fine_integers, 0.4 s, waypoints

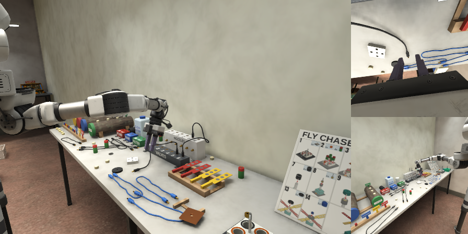R 747 -56 106, -38 -4 -92, 11 -99 0, 32. Base. Camera 192 -1002 504, 60 77 -22, 78 -62 -4
74729,-5612,10611,30543,1713,-6113,3161,0,0,0

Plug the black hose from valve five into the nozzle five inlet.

71420,-4490,7749,29873,1024,-8979,3161,10,-11,-1
